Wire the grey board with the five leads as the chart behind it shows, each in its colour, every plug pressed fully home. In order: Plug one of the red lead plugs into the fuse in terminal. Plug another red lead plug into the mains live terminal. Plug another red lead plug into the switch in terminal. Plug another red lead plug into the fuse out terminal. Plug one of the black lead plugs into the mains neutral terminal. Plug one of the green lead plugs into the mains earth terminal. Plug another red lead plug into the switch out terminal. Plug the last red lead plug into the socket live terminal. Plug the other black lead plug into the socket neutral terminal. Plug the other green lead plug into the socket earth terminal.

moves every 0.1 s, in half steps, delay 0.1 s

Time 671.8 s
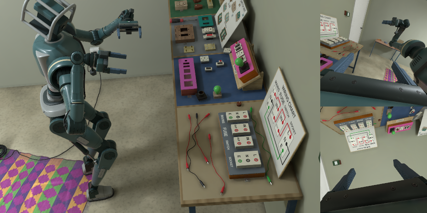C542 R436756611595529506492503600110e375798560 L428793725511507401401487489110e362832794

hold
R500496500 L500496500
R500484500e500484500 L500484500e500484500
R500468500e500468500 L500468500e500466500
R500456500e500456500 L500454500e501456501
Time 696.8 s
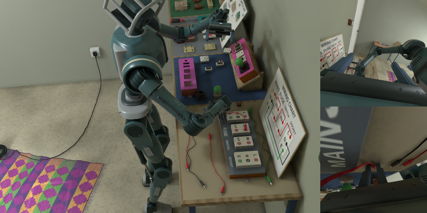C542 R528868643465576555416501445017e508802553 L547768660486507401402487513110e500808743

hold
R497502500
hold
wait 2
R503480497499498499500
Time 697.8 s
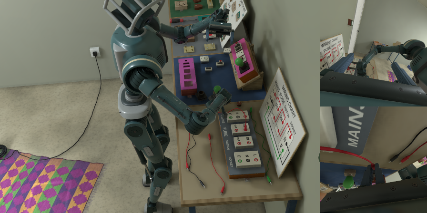C542 R532859641474584548419509442009e510797550 L547768660486507401402487513110e500808743

R558454469473486452500e526444496
R561460466470486452500
R564464464468486453500
R564468464467484454500
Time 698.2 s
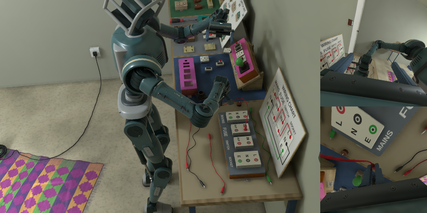C542 R545849634505596527432523430009e516785549 L547768660486507401402487513110e500808743

R565472465463484456500
R565478465461484457500
R564482464461484457500e519476521
R560488465460486458500e519480524
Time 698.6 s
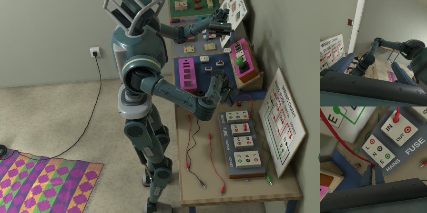C542 R560844626536593504450523416009e520778552 L547768660486507401402487513110e500808743

R557494467458488460500e517490528
R552504472457488461500e517500533
R542514475459488464500
R528522483467492473500
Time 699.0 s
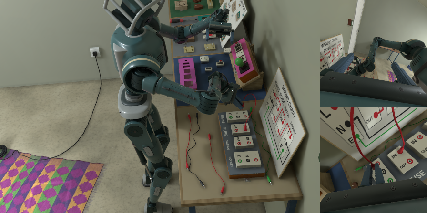C542 R572844619564575482465508407009e524776558 L547768660486507401402487513110e500808743

R515526492478496482500
R506518497490498492500
hold
hold
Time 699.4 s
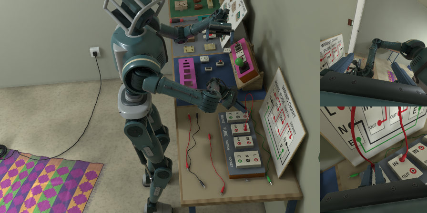C542 R575848618573564475468500405009e525780564 L547768660486507401402487513110e500808743

R497500500
R497502497501498501500
R497504494503496503500
R499508496
R500510497
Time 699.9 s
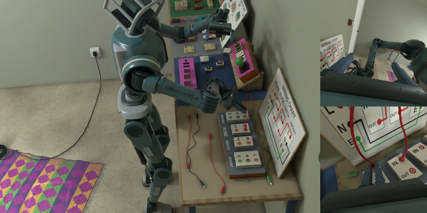C542 R575849617572565477469500405009e524780562 L547768660486507401402487513110e500808743

R500510500
R500510500
R500512500
R499512499
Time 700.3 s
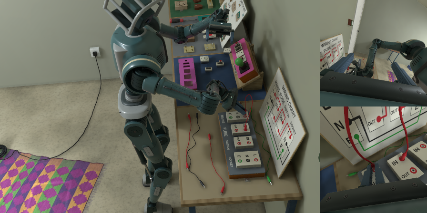C542 R575851617572566477470501405009e524781562 L547768660486507401402487513110e500808743

R499512499500500503500
hold
hold
R499518499500500503500
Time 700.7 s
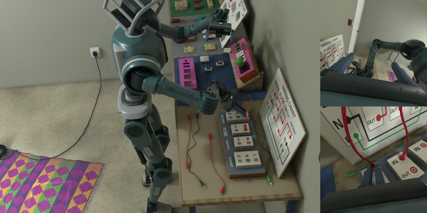C542 R575851617572566477469500405009e524781563 L547768660486507401402487513110e500808743

R496528498500500506500e501504504
R494532497
R493536495501498510500
R493540495
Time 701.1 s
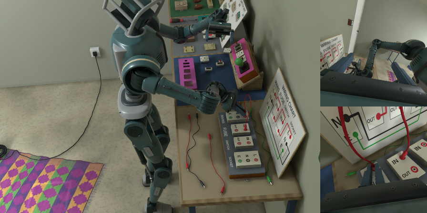C542 R575853617572565477469500405009e524782564 L547768660486507401402487513110e500808743

R493542495
R493542495
hold
hold
hold
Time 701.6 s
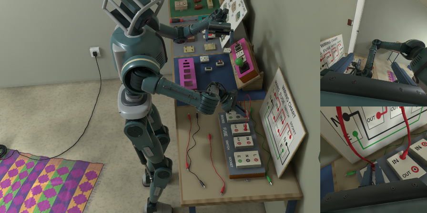C542 R575853617572565477470500405009e524782563 L546768660486507401402487513110e500808743

R492542494
R492542494501500513500
R492544494
hold
hold
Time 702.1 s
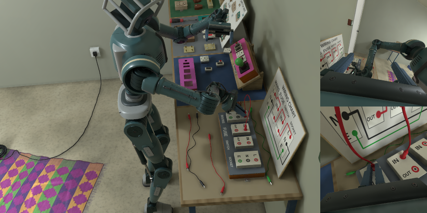C542 R575854617572566477470500405009e524782563 L546768660486507401402487513110e500808743

hold
R494526497501500507500
R496514498500500503500
R500506500500500500500
R500500500501500499500
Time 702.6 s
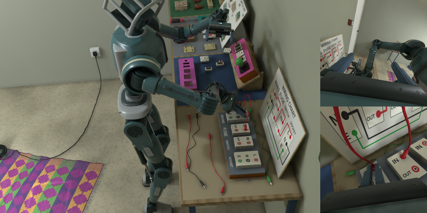C542 R575854617572566477470500405009e524783563 L547768660486507401402487513110e500808743

hold
R500498500
hold
hold
R495502510499500499512
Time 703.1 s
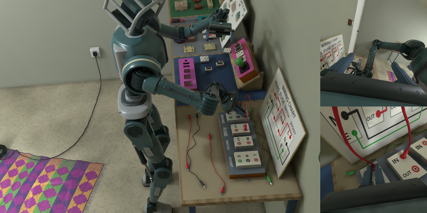C542 R575854617572566478470501405009e524783563 L547768660486507401402487513110e500808743

R489504518e505502517
R488504516
R493498507
R480484510
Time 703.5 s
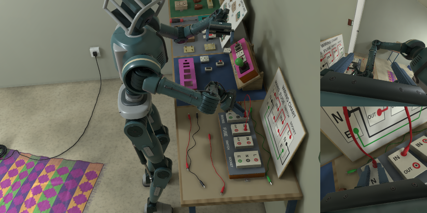C542 R573854619572565477469500405021e524783565 L547768660486507401402487513110e500808743

R464464514
R452436516e506474495
R448420514500500503500e507464493
R458438495488494514500e505458485
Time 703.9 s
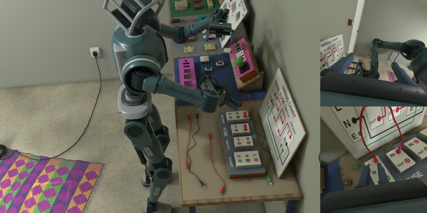C542 R565844622572565478470500405021e525780564 L547768660486507401402487513110e500808743

R469468469474486528500
R471488438468482539500
R468500411467478544500
R466508393468474545500e466458426
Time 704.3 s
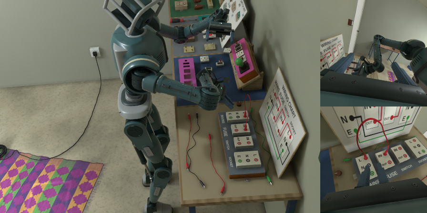C542 R557837612559575471484476404021e525771558 L547768660486507401402487513110e500808743

R468514386469474547500e460460429
R469516382471476545500e455464433
R469518379474476545500e449474435
R469520382478474544500e445482436
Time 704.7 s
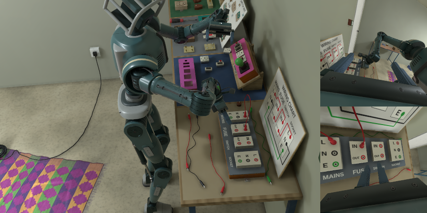C542 R551840589541583463511455411021e516762542 L547768660486507401402487513110e500808743

R469522379481474544500
R471524381481474544500e442502447
R471526381482474546500e446510458
R471526381485474549500e447516462 Le501500499
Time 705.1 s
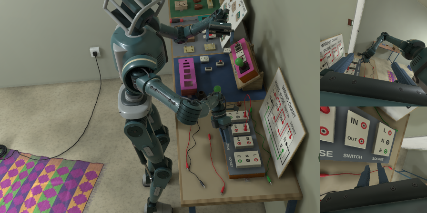C542 R544845560518587454548451427021e503760529 L547768660486507401402487513110e500808743

R472526382488472549500
R472528382489472550500e466512480
R473528387490472552500e479514489
R476528395492472553500e496514498
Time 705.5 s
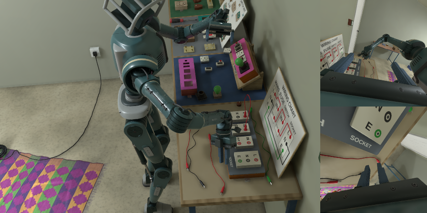C542 R539851533496585447577469444021e493763522 L547768660486507401402487513110e500808742

R481528410494472554500e508520506
R488524438498478542500e515526511
R495520467499486528500e516516512
R496512487
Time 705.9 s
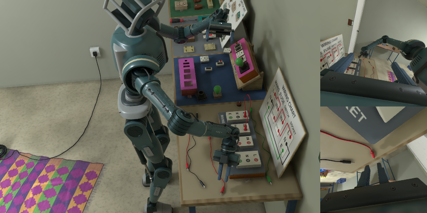C542 R535857516477578442592497460021e493767523 L547768660486507401402487513110e500808742

R500502497500498503500
R500498500
hold
R500504500
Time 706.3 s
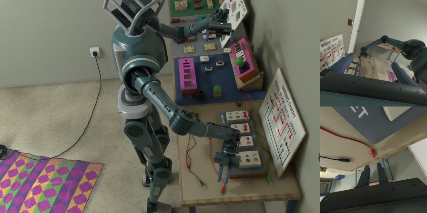C542 R535858515475577441592500462021e495768524 L547768660486507401402487513110e500808742

R502526493
R502548487499502501500
R502546490
R500534494
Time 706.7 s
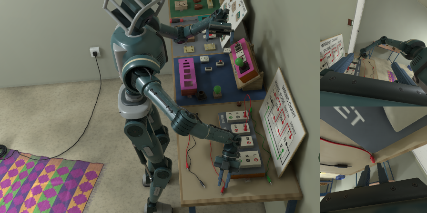C542 R535865513474576441592501461021e497771526 L547768660486507401402487513110e500808742

R500522497
R500514497
R501508499
hold
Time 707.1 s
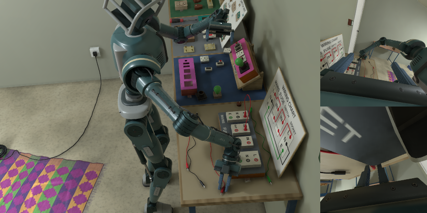C542 R535870513474576441592501461021e499774527 L547768660486507401402487513110e500808742

hold
hold
R500502500501500499479
hold
hold
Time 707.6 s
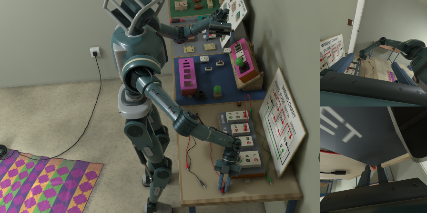C542 R535870513474577441592501461015e499775527 L547768660486507401402487513110e500808742

R503500497500500500500
hold
hold
hold
hold
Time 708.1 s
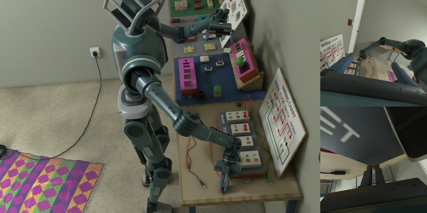C542 R536870513474577441592501461010e499775527 L547768660486507401402487513110e500808742

R504480507500500497500
R509458516503502492500
R522446534510510472500
R533444551518518454500
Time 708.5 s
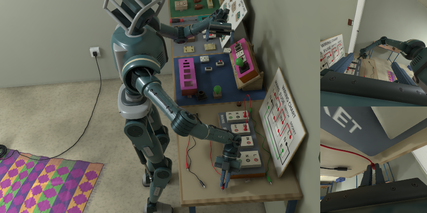C542 R537864515478579443591496459010e497772526 L547768660486507401402487513110e500808742

R542448564524520446500
R549454572525520445500
R551462578528522448500e470482484
R553466579529522449500
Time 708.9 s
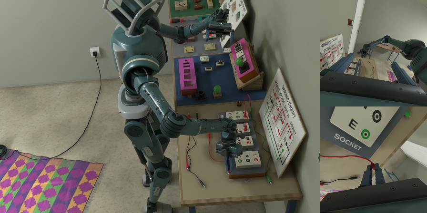C542 R546852530506592461576471442010e486766519 L547768660486507401402487513110e500808742

R554470581531522451500
R554474581535524452500
R554478581536522454500
R553482579539522454500
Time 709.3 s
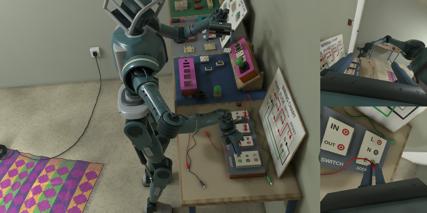C542 R558846549535592482552465422010e483765517 L547768660486507401402487513110e500808742

R550488576542520457500
R546496569542520457500
R544506560543518458500
R537516553544516463500
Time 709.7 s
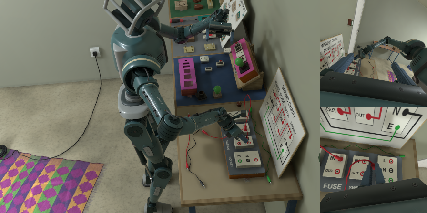C542 R568843565561579502528480406010e483768518 L547768660486507401402487513110e500808742

R522524534535512471500
R509528516522506483500
R503520506512502492500
hold
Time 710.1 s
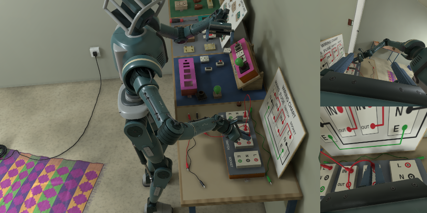C542 R572848572575565515520499402010e483775519 L547768660486507401402487513110e500808742

hold
hold
hold
hold
